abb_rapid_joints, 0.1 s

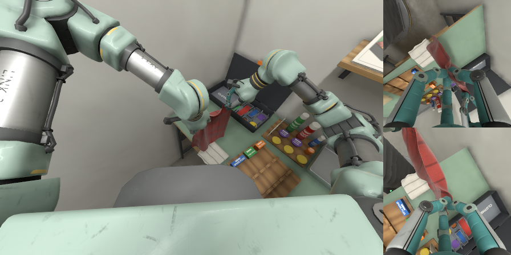R joints 56 47 -47 108 116 -104 109, 501 -187 1051, 14 45 -88, 91 -41 -7, 0, tips 0 1 145, -7 9 142, -10 -6 147. L joints 111 5 -115 125 90 -74 2, 404 -46 1053, 35 -15 -93, 78 59 20, 0, tips 0 10 144, 3 -4 142, -7 -4 143. Torso joints 470. Base. Head -3 56. Camera 97 -6 1493, 55 -3 -83, -5 -100 0
T_ROB_R: MoveAbsJ [56.2,47.2,-46.6,108.5,116.4,-104.2,108.8], vmax, fine, tool0;
T_ROB_R: g_MoveTo 0.0;
T_ROB_R: Set_thumb [0.0,0.5,145.4];
T_ROB_R: Set_index [-7.0,8.5,142.0];
T_ROB_R: Set_middle [-9.9,-5.6,146.8];
T_ROB_L: MoveAbsJ [110.5,5.4,-115.2,125.4,89.8,-73.7,2.0], vmax, fine, tool0;
T_ROB_L: g_MoveTo 0.0;
T_ROB_L: Set_thumb [0.0,10.3,144.1];
T_ROB_L: Set_index [3.3,-4.0,142.1];
T_ROB_L: Set_middle [-7.1,-4.0,143.1];
Set_torso [469.6];
Set_base [0.0,0.0,0.0];
Set_head [-3.1,56.1];

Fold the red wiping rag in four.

T_ROB_R: g_MoveTo 42.9;
T_ROB_R: Set_thumb [0.0,25.2,126.6];
T_ROB_R: Set_index [-25.8,-14.7,118.2];
T_ROB_R: Set_middle [28.5,-16.1,115.0];
T_ROB_L: g_MoveTo 19.3;
T_ROB_L: Set_thumb [0.0,-10.8,130.3];
T_ROB_L: Set_index [-18.5,10.5,121.4];
T_ROB_L: Set_middle [17.8,10.0,122.3];
Set_base [-0.1,0.0,0.0];
